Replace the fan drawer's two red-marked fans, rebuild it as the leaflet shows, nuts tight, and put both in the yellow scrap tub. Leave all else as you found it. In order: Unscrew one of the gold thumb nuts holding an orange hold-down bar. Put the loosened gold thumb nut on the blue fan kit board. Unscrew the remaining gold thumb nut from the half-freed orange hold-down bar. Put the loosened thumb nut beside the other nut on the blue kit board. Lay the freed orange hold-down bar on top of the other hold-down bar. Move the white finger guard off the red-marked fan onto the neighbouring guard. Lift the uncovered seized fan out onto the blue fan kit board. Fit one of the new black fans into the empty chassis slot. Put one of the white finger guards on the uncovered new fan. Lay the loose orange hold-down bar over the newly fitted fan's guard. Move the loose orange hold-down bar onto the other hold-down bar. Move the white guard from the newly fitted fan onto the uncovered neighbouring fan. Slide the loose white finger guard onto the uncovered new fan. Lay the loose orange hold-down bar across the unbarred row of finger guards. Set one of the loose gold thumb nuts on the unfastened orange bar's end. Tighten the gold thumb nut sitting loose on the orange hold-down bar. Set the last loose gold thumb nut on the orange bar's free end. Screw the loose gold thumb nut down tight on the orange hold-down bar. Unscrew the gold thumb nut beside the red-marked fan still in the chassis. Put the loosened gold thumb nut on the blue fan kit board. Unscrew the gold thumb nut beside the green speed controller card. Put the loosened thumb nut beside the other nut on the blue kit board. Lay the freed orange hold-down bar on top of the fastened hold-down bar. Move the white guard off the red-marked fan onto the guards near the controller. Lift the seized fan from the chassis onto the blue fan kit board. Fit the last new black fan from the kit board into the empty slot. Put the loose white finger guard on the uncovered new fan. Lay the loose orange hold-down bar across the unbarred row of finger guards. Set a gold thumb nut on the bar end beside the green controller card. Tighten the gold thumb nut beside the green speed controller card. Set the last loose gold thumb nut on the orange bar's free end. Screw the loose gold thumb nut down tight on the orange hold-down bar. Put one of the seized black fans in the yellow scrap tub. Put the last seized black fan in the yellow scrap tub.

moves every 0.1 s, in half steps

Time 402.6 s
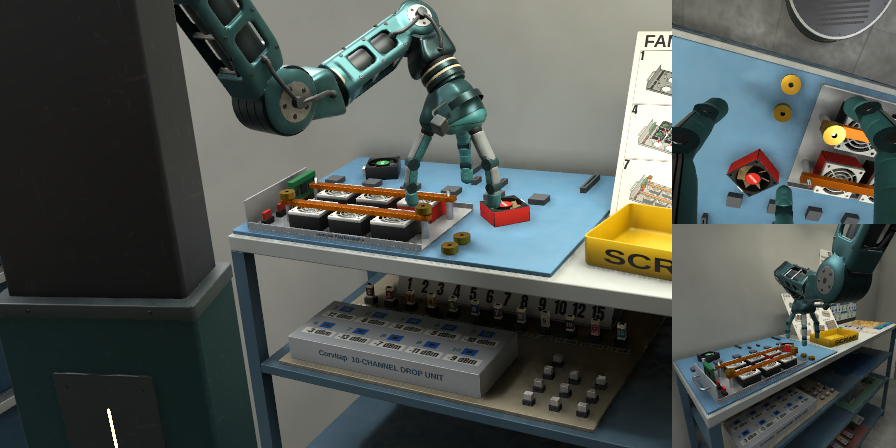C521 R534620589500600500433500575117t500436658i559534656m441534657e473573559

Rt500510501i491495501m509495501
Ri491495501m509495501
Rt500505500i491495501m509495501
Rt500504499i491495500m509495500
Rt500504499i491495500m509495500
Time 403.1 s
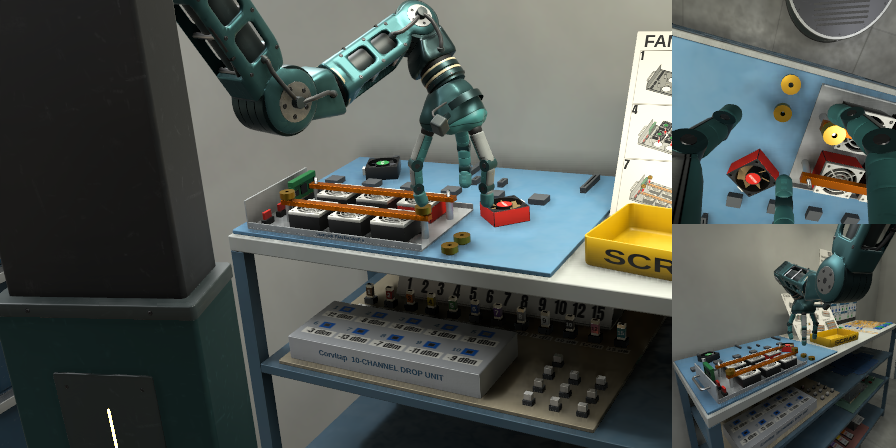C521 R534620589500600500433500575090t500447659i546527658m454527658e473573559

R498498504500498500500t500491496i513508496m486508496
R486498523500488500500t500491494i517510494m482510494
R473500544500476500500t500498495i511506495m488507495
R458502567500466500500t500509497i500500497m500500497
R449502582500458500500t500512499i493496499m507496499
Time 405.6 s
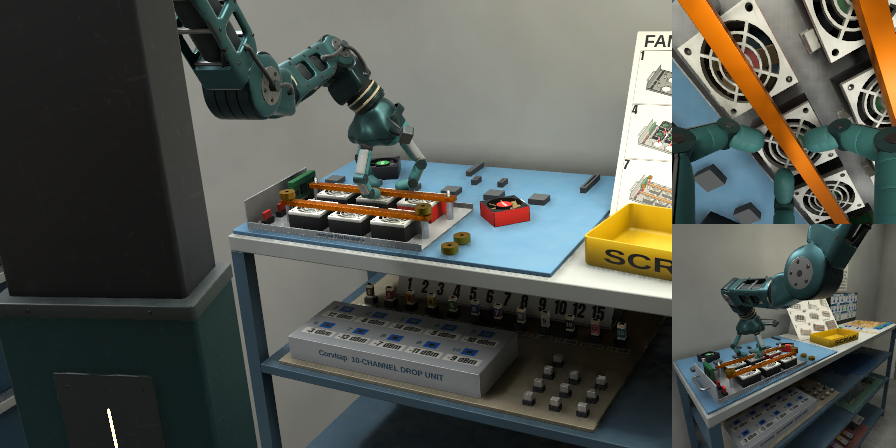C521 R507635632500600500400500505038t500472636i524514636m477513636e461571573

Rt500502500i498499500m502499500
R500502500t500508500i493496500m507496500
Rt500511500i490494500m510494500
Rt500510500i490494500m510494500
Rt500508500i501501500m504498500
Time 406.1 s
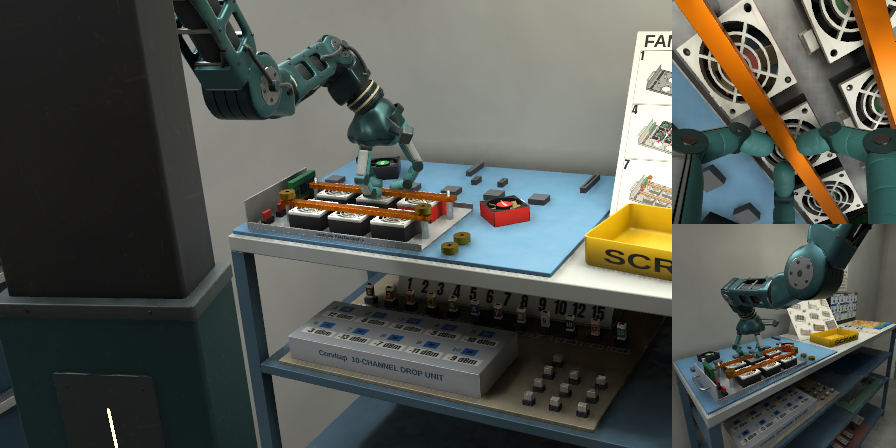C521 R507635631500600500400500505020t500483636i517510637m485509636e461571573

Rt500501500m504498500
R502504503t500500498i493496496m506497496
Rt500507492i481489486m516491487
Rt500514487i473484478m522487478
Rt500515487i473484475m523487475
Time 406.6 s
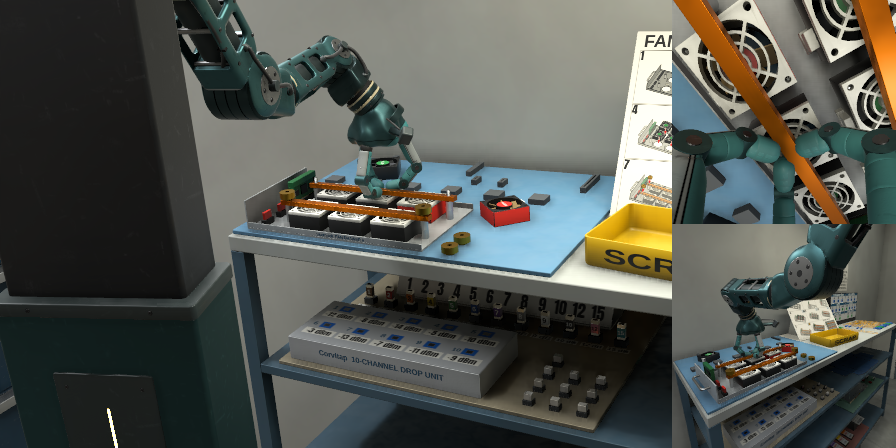C521 R507635632500600500400500505012t500488632i517510634m490506635e461571573

Rt500512490i473484477m522488476
Rt500510492m520489478
Ri473484479m519489479
Rt500509493i473485480m518490480
Rt500508493i474485481m517490481
Rt500507494i475486482m516491482
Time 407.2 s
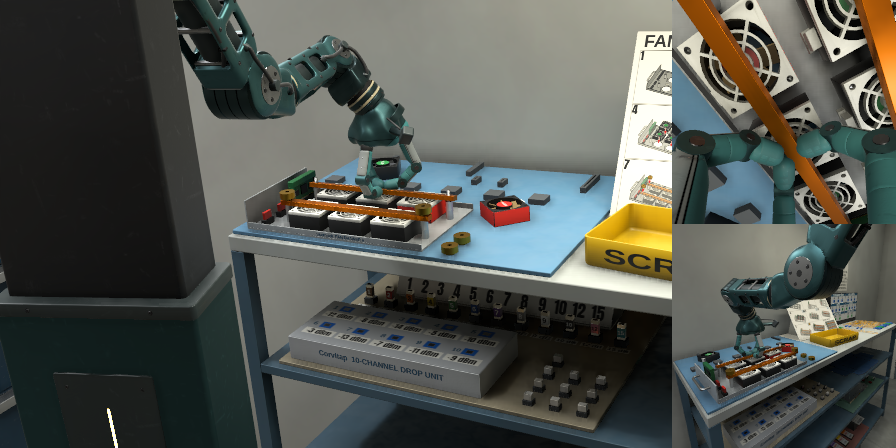C521 R507635632500600500400500505009t500490631i518510634m492504634e461571573

Ri476486483m516491483
R499500498t500506495i476486484m515491484
R499494498i477487484
R502486499
R502476499t500505495m514492484
R502470499
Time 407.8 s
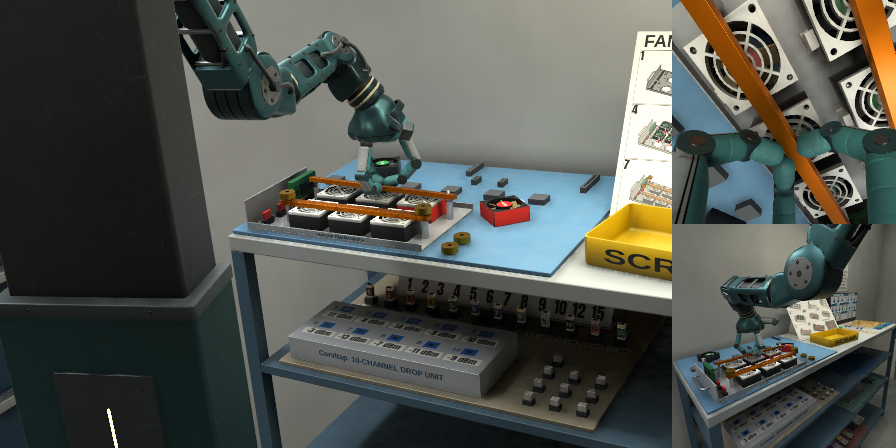C521 R507632632500600500400500505009t500490632i518510635m492504634e461571573

R500466500
R500466500
R500476500
hold
hold
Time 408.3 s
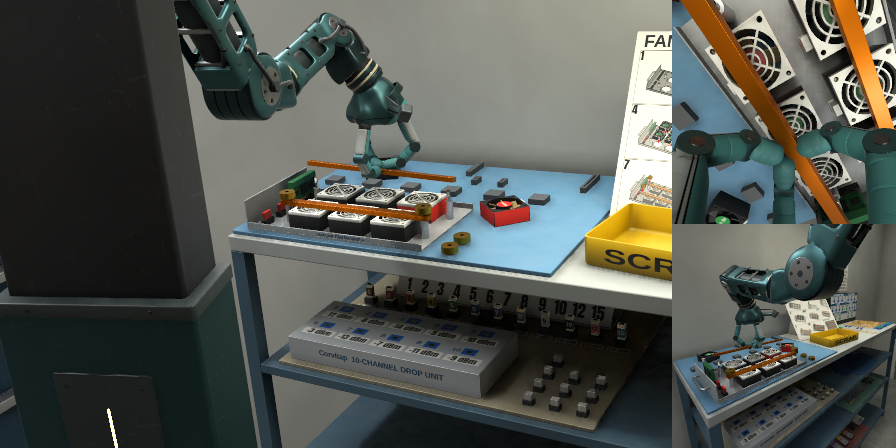C521 R507626632500600500400500505009t500490632i518510635m492504634e461571573

hold
R493486488501502497500
R483474475502502496500
R467478452505500492500
R455490433505500490500
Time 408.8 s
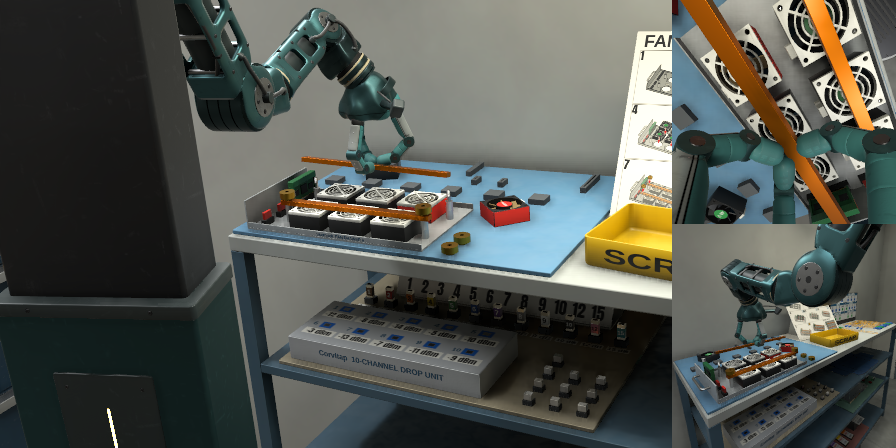C521 R504622627503600502400503505009t500490632i518510635m492504634e458575567

R450502428505500490500
R457508437507500491500
R474520460
R491530485
R500530500500500500500
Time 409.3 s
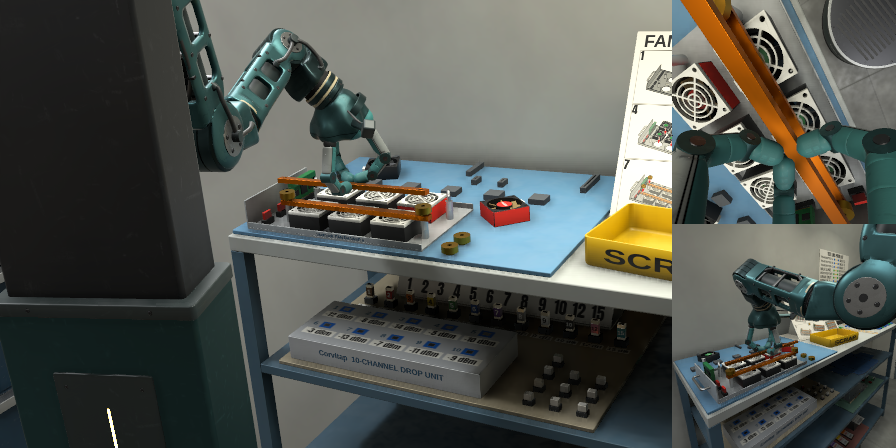C521 R495626614509599507401509506009t500490632i518510635m492504634e449581550

R501524502
R498512501
hold
hold
hold
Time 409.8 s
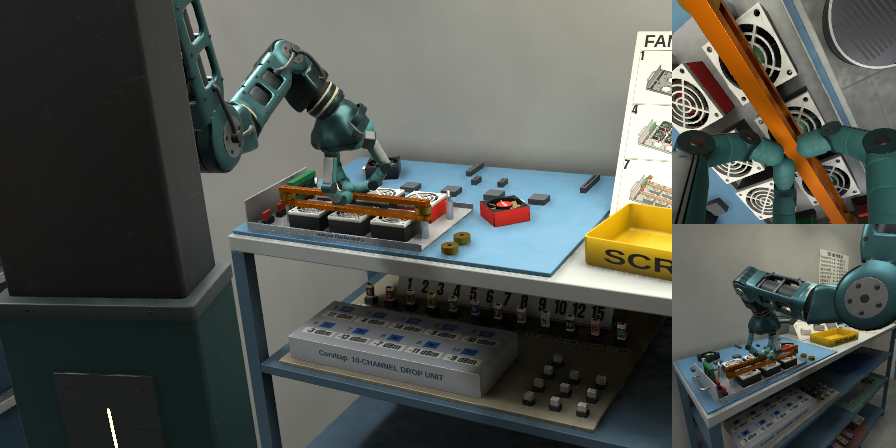C521 R495629614509599507401509506009t500490632i518510635m492504634e449582550

hold
hold
hold
hold
hold
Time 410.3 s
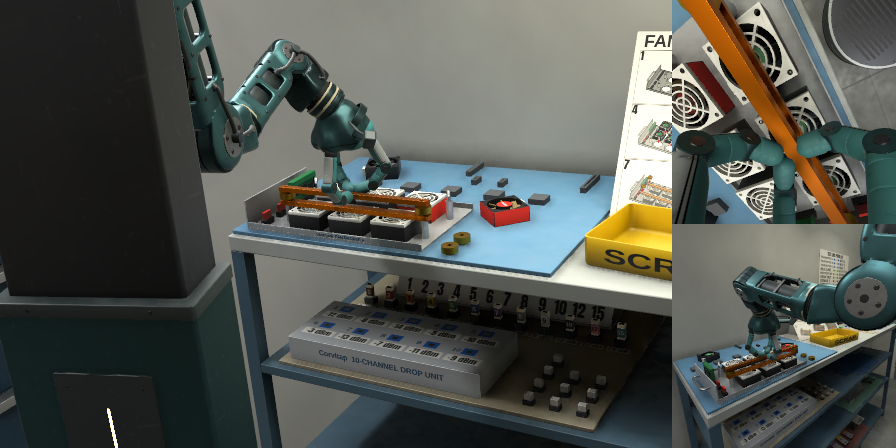C521 R495629614509599507401509506009t500490632i518510635m492504634e449582550

hold
hold
Rt500505496i478487485m514492486
Rt500499502i484491494m507496495
Rt500482515i502501510m488507511
Rt500467519i520511516m474515515
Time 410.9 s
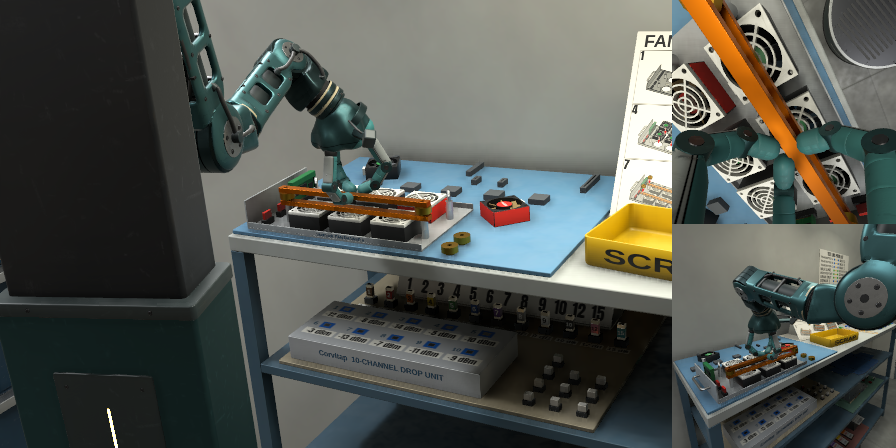C521 R495628614509599507401509506019t500481641i519511641m488507639e449581550

Rt500466516i521512513m466519516
Ri522512509m472516510
Ri510506503m487508503
Ri504502501m497502500
hold
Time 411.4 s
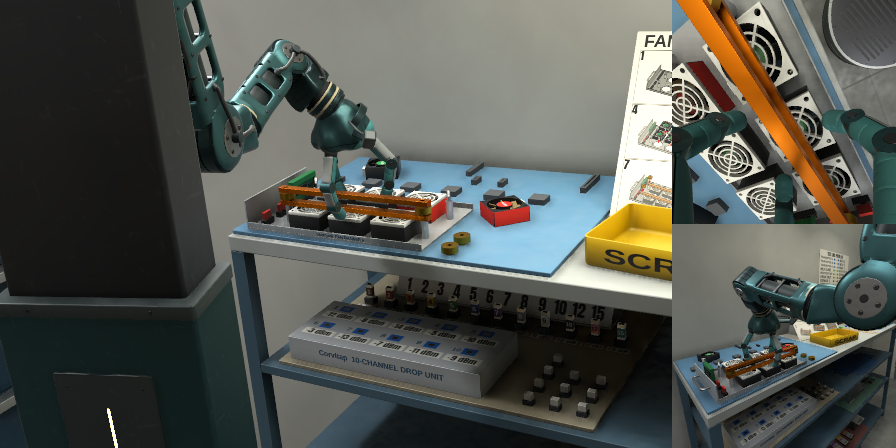C521 R495629614509599506401509506078t500453652i541524652m459524652e449582550

hold
hold
hold
hold
hold
R500498500
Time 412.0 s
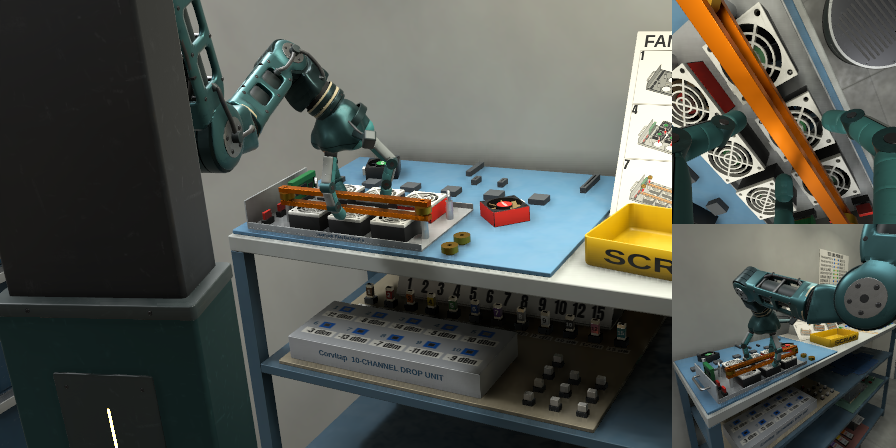C521 R495629614509599506401509506078t500453652i541524652m459524652e449582550

R500476500
R500452500
R500440500
R500444500
R500464500
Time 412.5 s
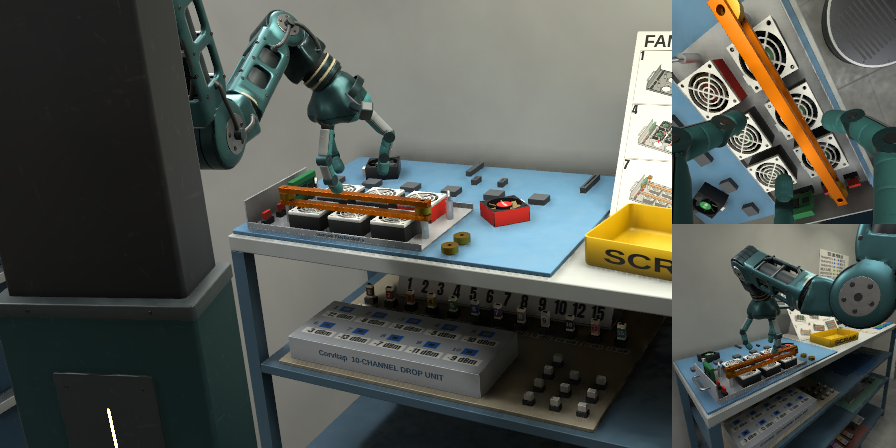C521 R495617614509599507401509506078t500453652i541524652m459524652e450581552

R500486500
hold
hold
B499500497
B497500488
B492500473
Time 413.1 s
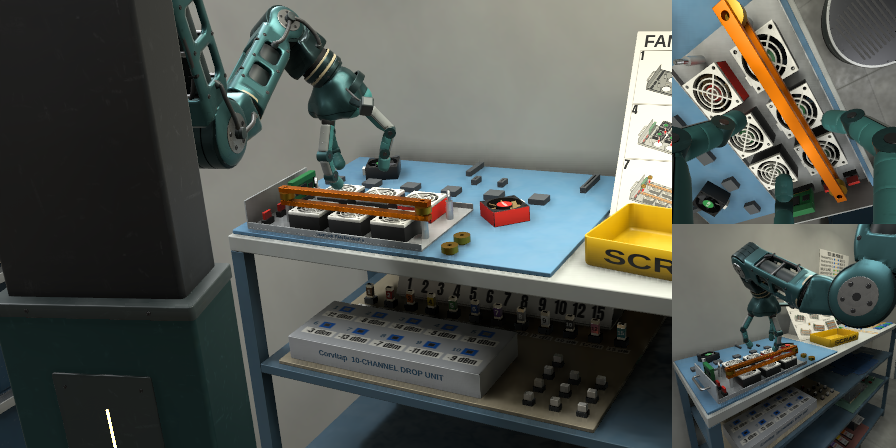C521 R496616613509599506401509506078t500453652i541524652m459524652e450581552

B488500458
R502498496 B484501445
B481501435
B479501429
R500500497 B478501425
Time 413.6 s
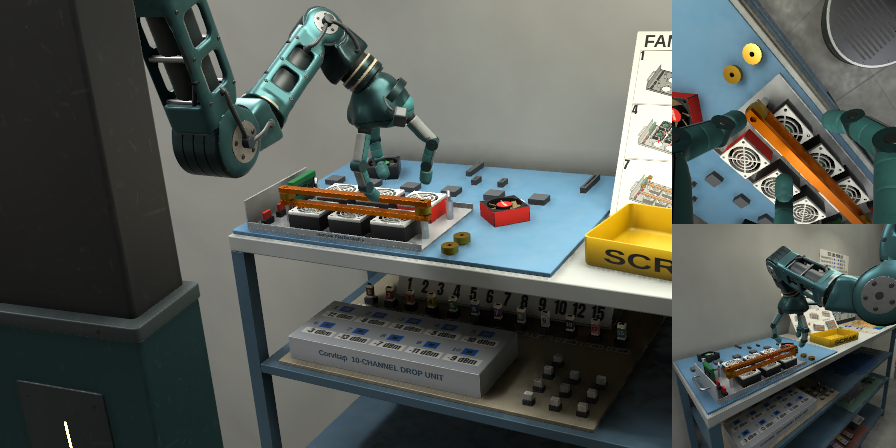C521 R512616591510599504404509527078t500453652i541524652m459524652e455581540

B478502424
B479502426
B481501433
B483501443
B486501454
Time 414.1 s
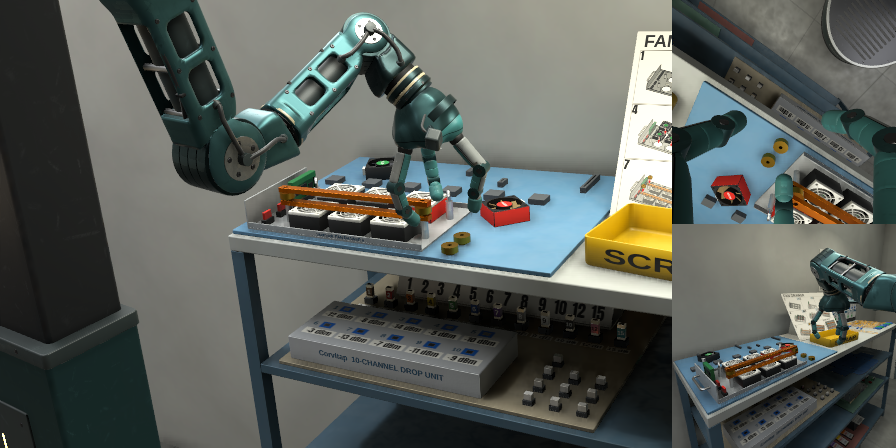C521 R525616562511599502413509548078t500453652i541524652m459524652e457581525

R500500504 B490501467
B495500483
hold
R500502504
hold
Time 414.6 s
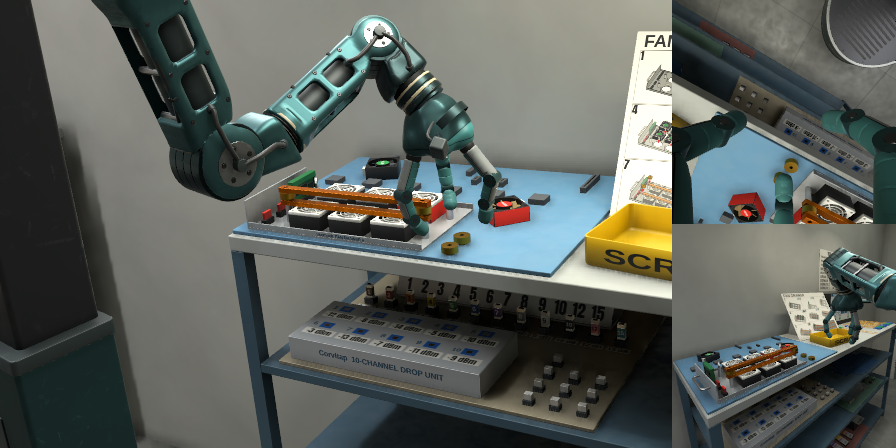C521 R527616551511599501417509555078t500453652i541524652m459524652e457581521

hold
hold
R496498525501488503500
R493500555501476507500
R491500584501464510500
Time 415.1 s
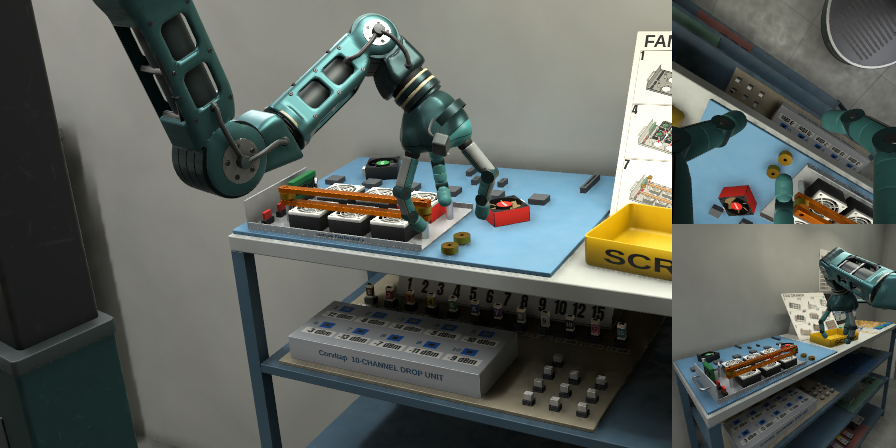C521 R526616555510599502414508550078t500453652i541524652m459524652e458580523

R489500599504458514500
R488500605506454515500
R488500605507454513500
R486500604508452511500
R486498604509452512500
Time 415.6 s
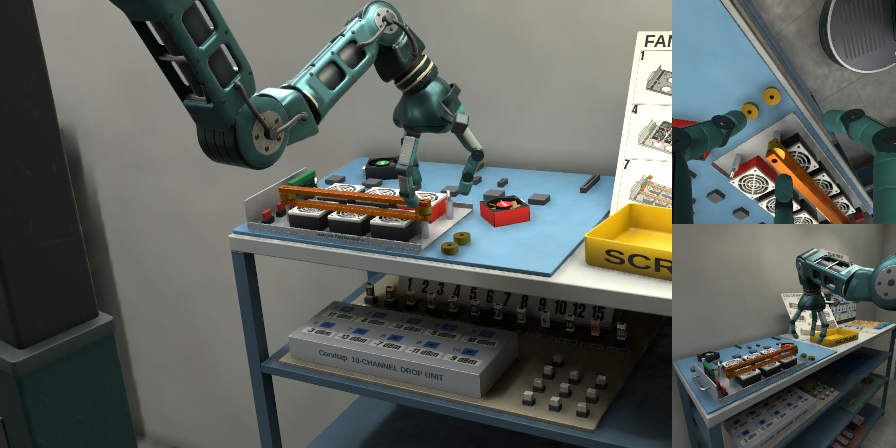C521 R523616584495600507401495509078t500453652i541524652m459524652e465576535

R488498605512454511500
R488500605513456509500
R488500605515456510500
R487502602515456510500
R491514587514462508500
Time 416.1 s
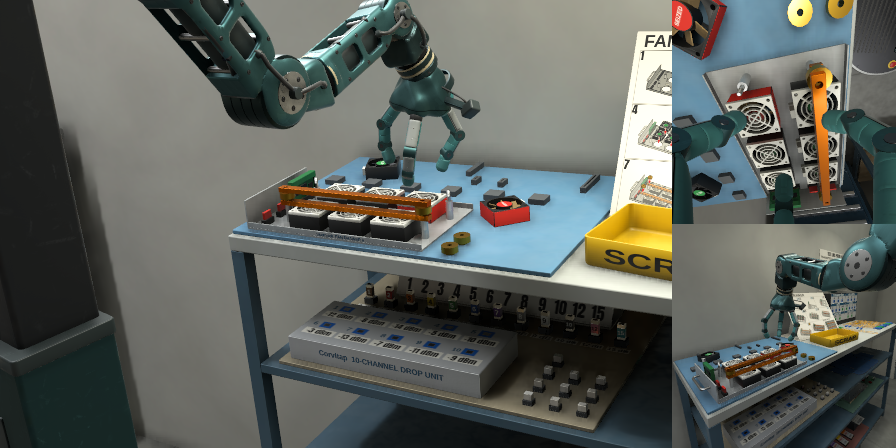C521 R519616609483598512405487471078t500453652i541524652m459524652e472567548

R492530569513470505500
R496542541510482503500
R498544517
R501530503
R500512500501500498500
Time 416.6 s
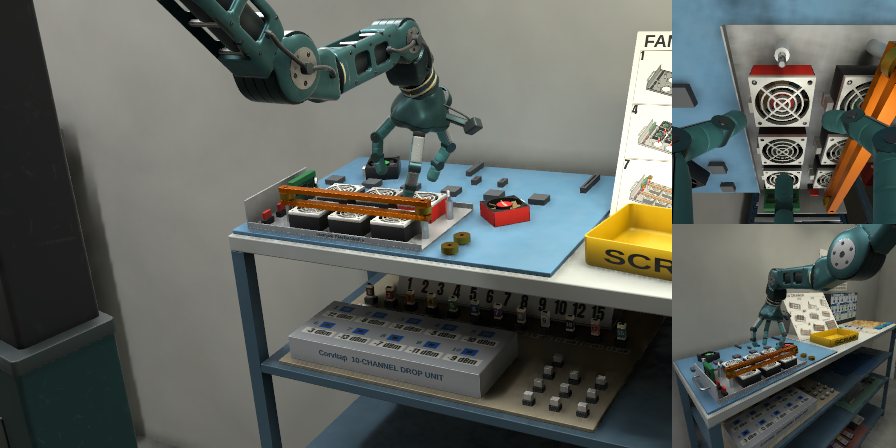C521 R517625622476596515413486453078t500453652i541524652m459524652e475562553

R501500498
R499500497500500500500
R501502498
R505510498
R510520499
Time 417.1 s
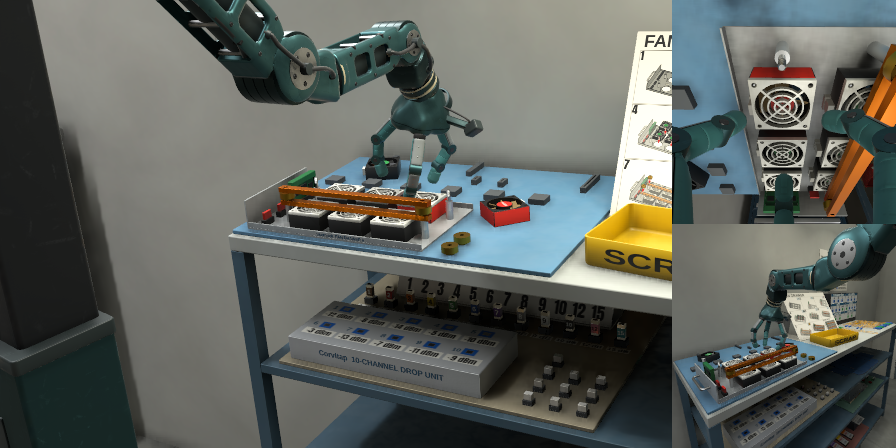C521 R518626622477596515413486453078t500453652i541524652m459524652e475562553

R507528499
R503528499
R500516500
hold
R500500500500500500500
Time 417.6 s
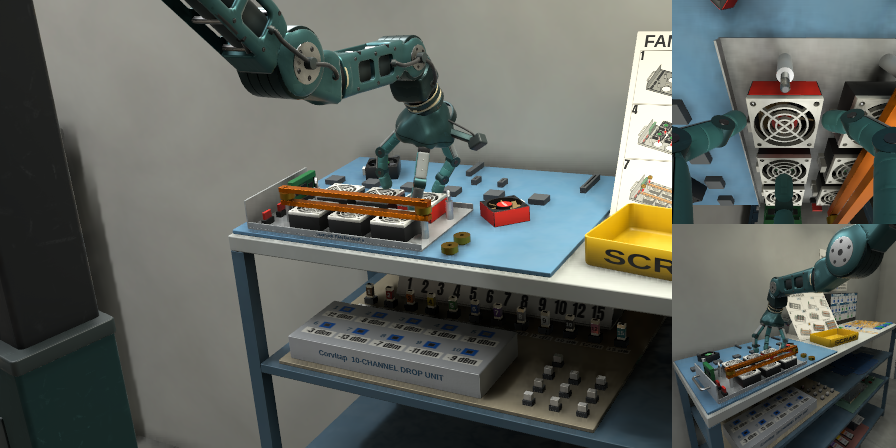C521 R519631622477596515413486453078t500453652i541524652m459524652e477561554

R498500499
Rt500504500i495497500
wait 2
Ri496497500
Rt500502500i496498500
Rt500503501
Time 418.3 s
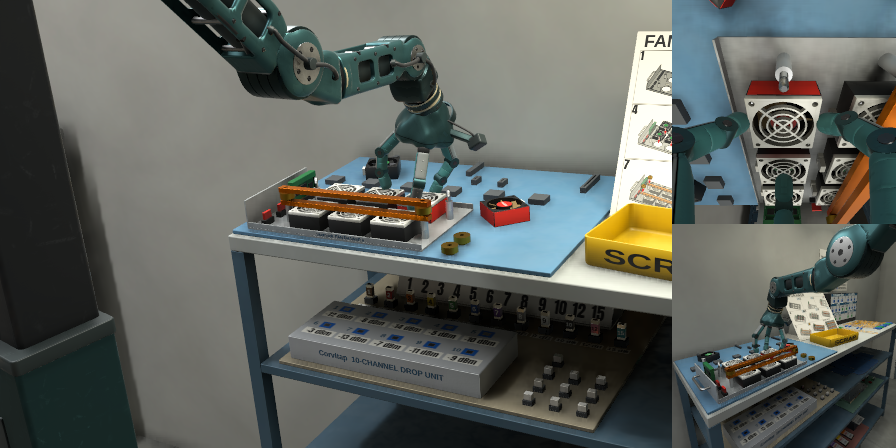C521 R519631621477596515413486453072t500456653i536521653m459524652e476561554

Rt500505501
Rt500505501i497498500
Rt500505500
Rt500505499
hold
hold
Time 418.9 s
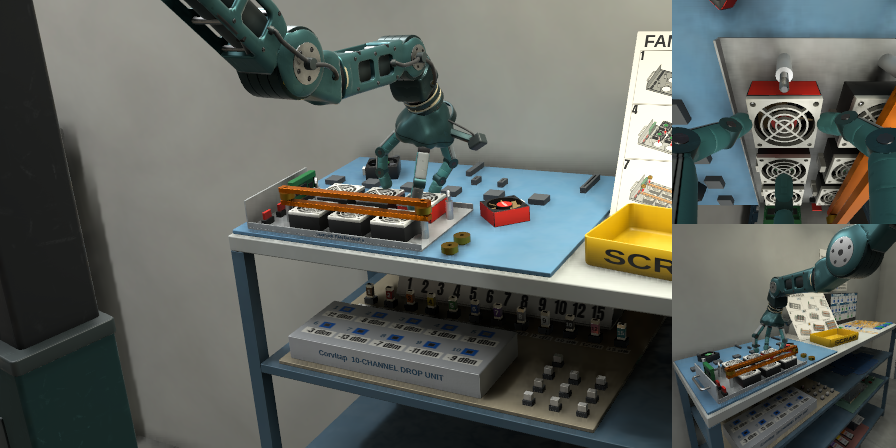C521 R519631621477596515413486453071t500458653i537521653m459524652e476561554

R496480503
R489460508
R468458521
R445470534
R428484545
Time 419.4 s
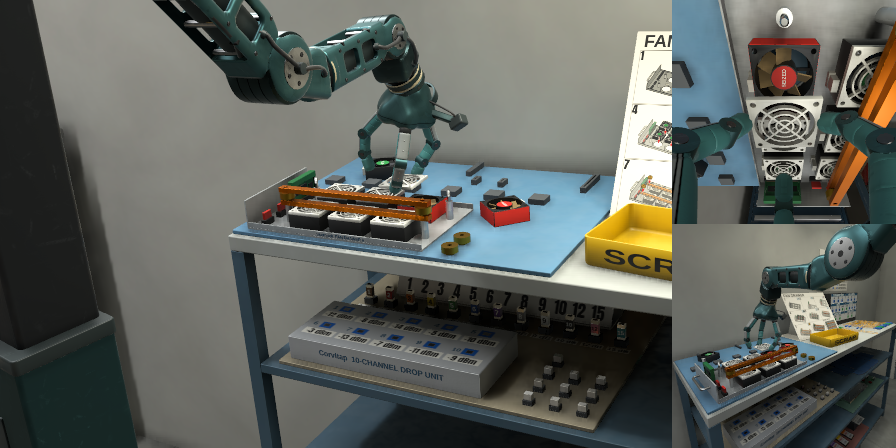C521 R512624626477596515413486453071t500459653i537521653m459524652e473562555

R421494553
R421500553
R428506547
R452520529
R477532513
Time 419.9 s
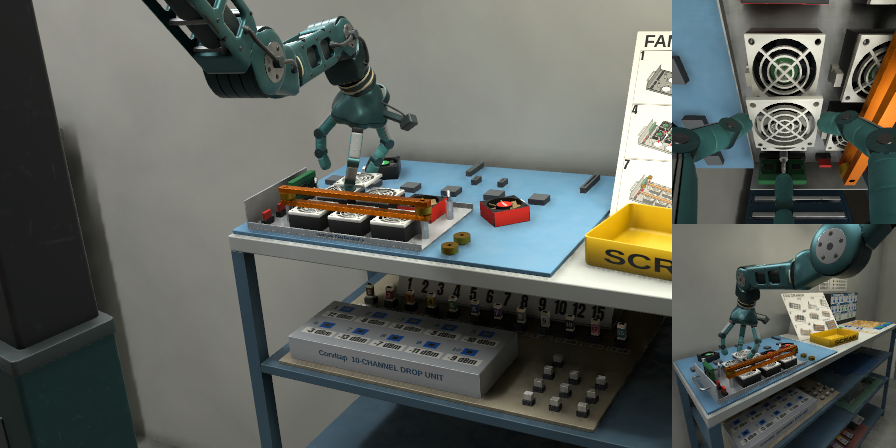C521 R494625637477596515413486453071t500459653i537521653m459524652e465561561

R496532503
R502524501
hold
hold
hold
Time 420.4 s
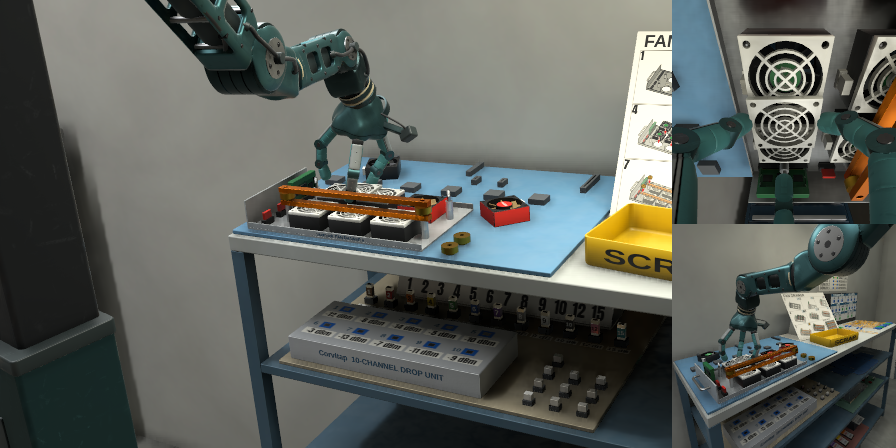C521 R494630638477596515413486453071t500459653i537521653m459524652e465560562

R498502499
Rt500492500i504503500
Rt500491500i506503500
Rt500490500i506504500
Ri503502500
Rt500500499
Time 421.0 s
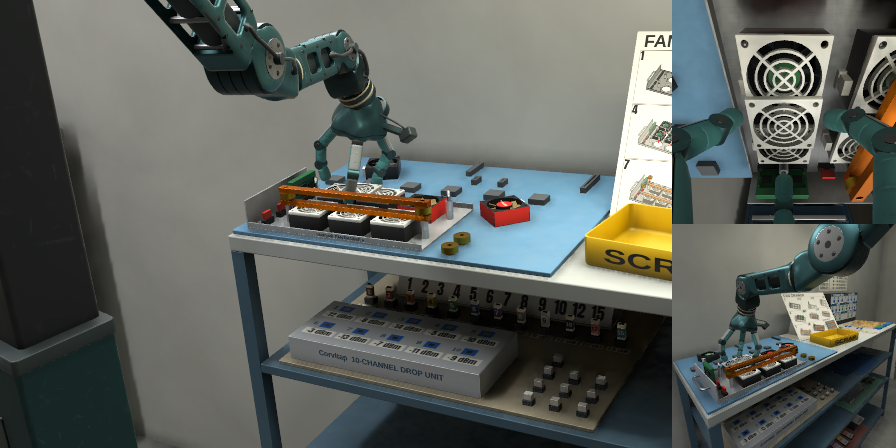C521 R493630638477596515413486453081t500449653i542524653m459524652e465560562

Rt500503499i499499499
hold
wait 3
R501474498497508501500
R505452496494522503500
R508456493487550507500
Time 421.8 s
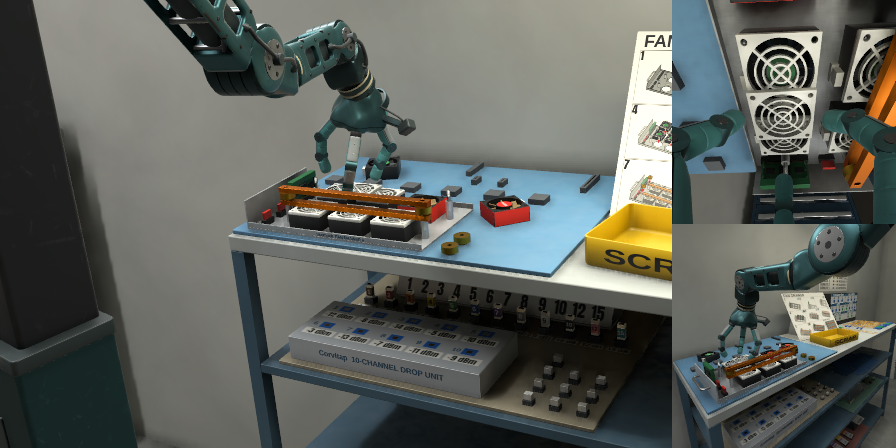C521 R494627638477596515411485457079t500451652i541524652m459524652e464560562

R513474489479578509500
R515488485475594509500
R517496486475598509500
R518500485482600508500
R519498483490604506500
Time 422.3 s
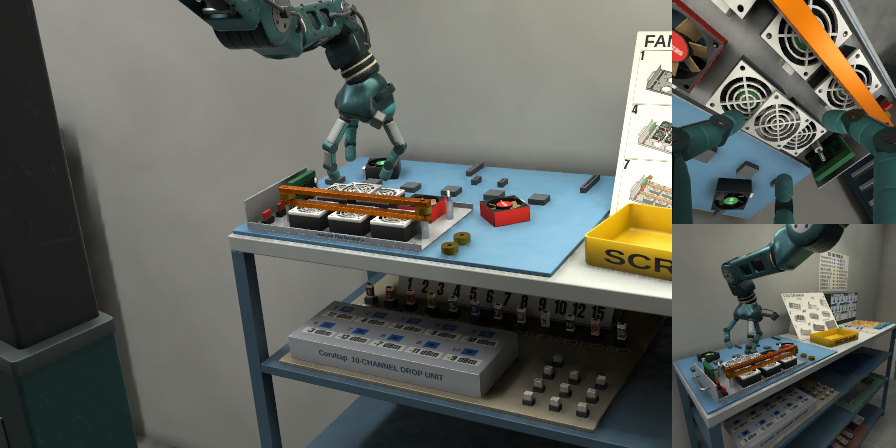C521 R498622634480597514411476540079t500451652i541524652m459524652e468546574

R519498478494608506500
R516498479501608507500
R516498479501608510500
R516502479502608513500
R519498483501608514500
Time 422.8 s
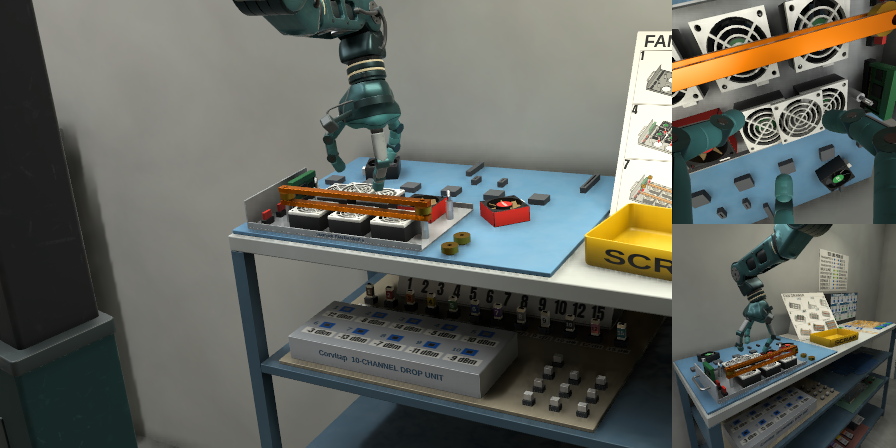C521 R503622629493596528486472595079t500451652i541524652m459524652e476538575

R518502480499608518500
R519498483498608520500
R517498482496608520500
R517500482494608524500
R519500483491610525500
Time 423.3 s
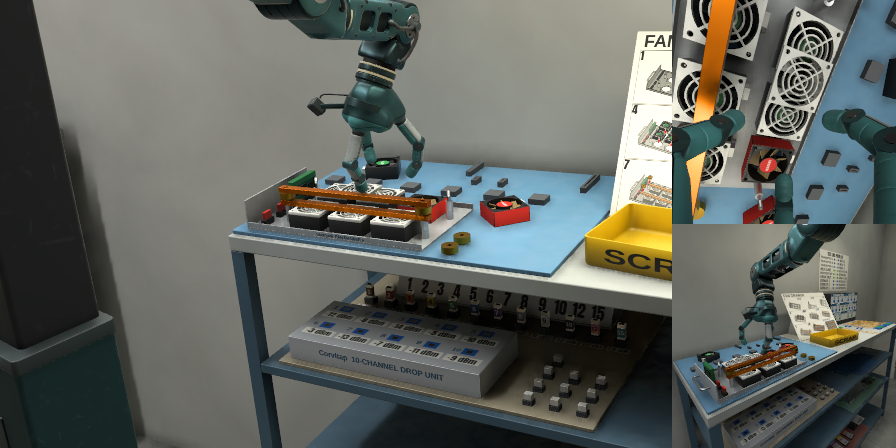C521 R507622625504597526575480563079t500451652i541524652m459524652e483539570

R520498484488610526500
R519500483485610528500
R519502483482610529500
R519500485478608527500
R517500486482590520500
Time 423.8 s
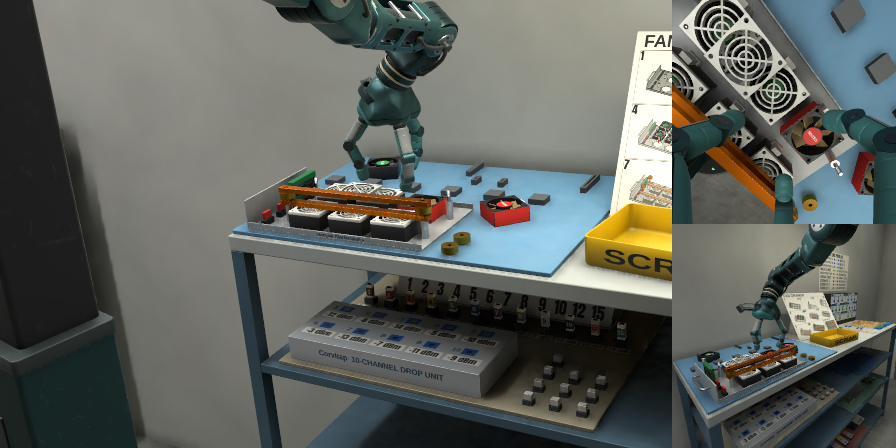C521 R512622620499599510598503479079t500451652i541524652m459524652e490540564

R512500491490568510500
R508502490494554503500
R507500492495550502500
R510500490495562502500
R514502487493584501500
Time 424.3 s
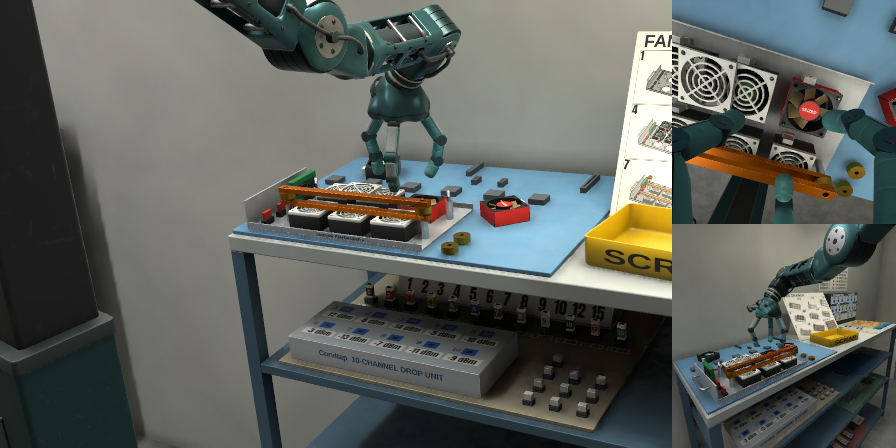C521 R515622617495600503564506423079t500451652i541524652m459524652e484555554

R516502484492602498500
R515500481492610498500
R514500483495610497500
R515506485496604495500
R513520489497584496500
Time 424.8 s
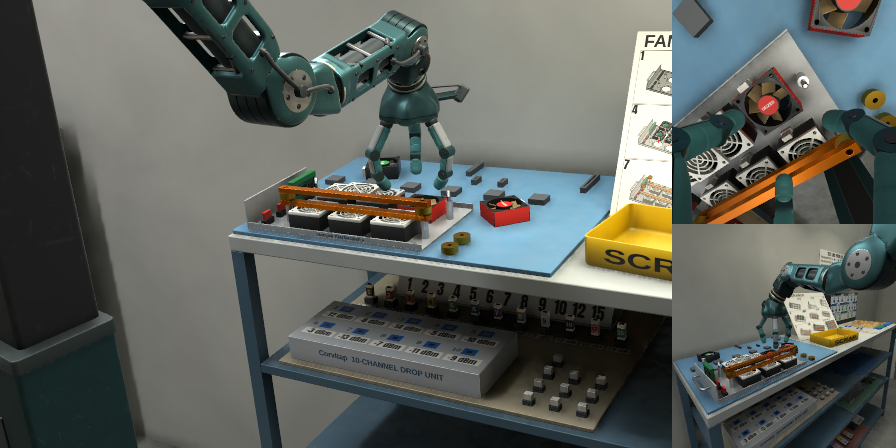C521 R519623613498600500474500403079t500451652i541524652m459524652e473568546

R508538493499552497500
R502542496498524499500
R500524500
R500506500
hold
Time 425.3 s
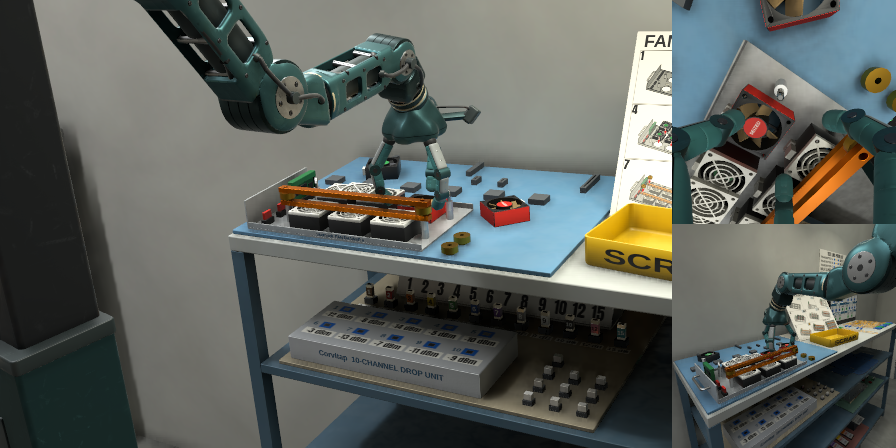C521 R521629612499600500451500413079t500451652i541524652m459524652e470569545

hold
Rt500491500i496498501m503498501
Ri497498501
Rt500491500i497498501
Rt500492499i496498500m503498501
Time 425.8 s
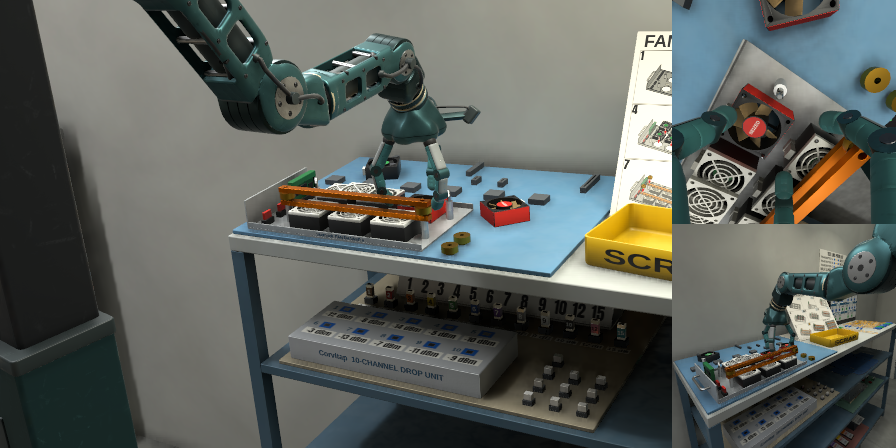C521 R520629612500600500452500413081t500443652i539522653m462522653e470569545

Rt500493500i496498500
Ri496497500m503498501
Rt500497500i496498500m504498500
Rt500497500i496498500m504498500
Rt500497500i496498500m504498500
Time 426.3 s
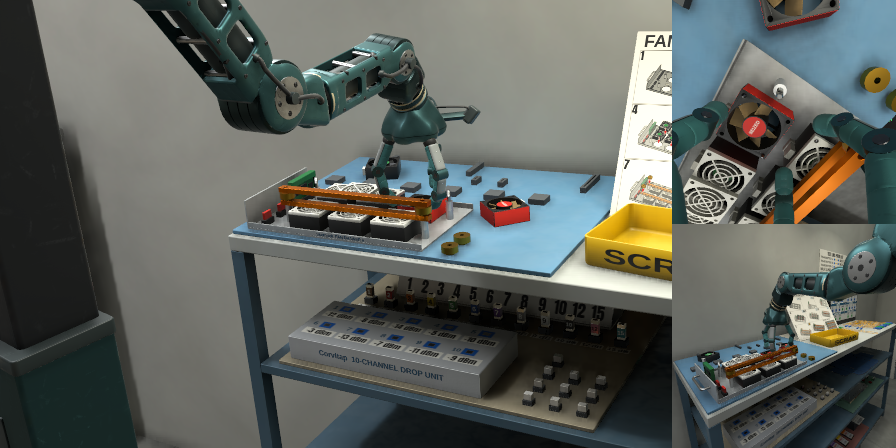C521 R520629612500600500452500413078t500435652i533519653m466520654e470569545

Ri496498500m504498500
Rt500497500i496498500m504498500
Ri496498500m504498500
R500502500t500496500i492495499m512493498
R499512502m511494499
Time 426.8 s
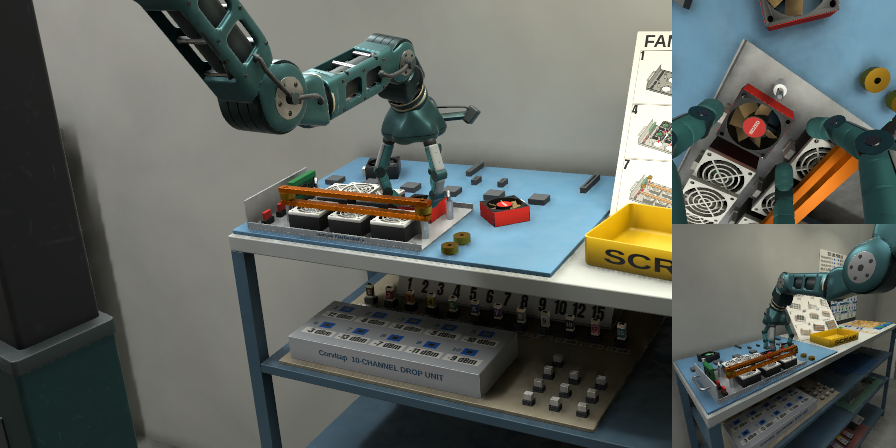C521 R520629612500600500452500413073t500432652i528516653m471517654e470569545

R499522502501502498500
R499526502i498499500
R498526499
R500514500
hold
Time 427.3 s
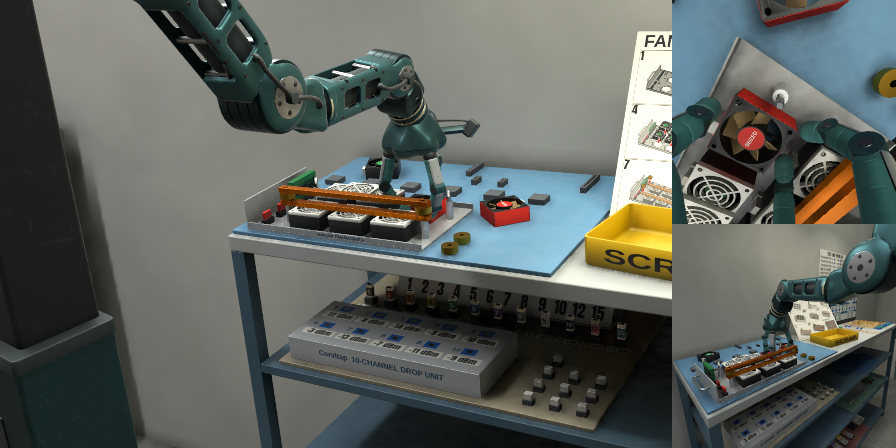C521 R520635612500600500451500413062t500429652i522513653m482511652e470569545

hold
Rt500512501i492495500
Rt500515500i490494501m510494500
Ri489494500m511494499
Rt500515499i488493499
Rt500521498i487492497m507496498
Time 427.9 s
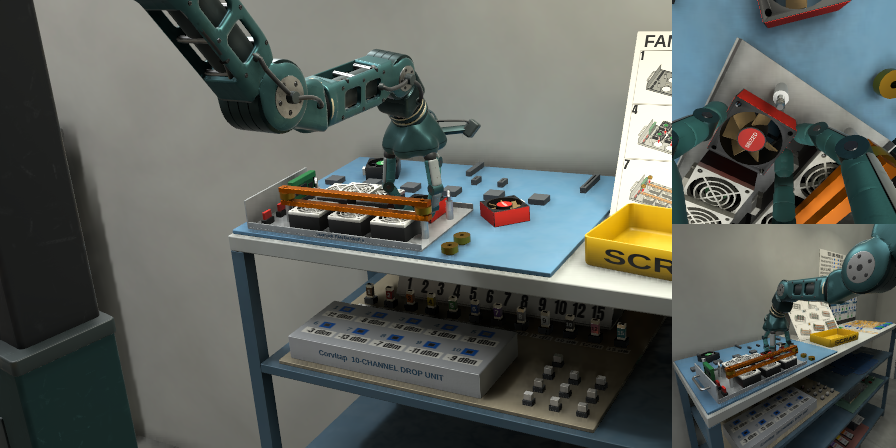C521 R520635612500600500451500413048t500436652i516509655m487508654e470569545

Rt500528497i485492495
Rt500534496
Rt500538495
Rt500538494
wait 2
R498498499
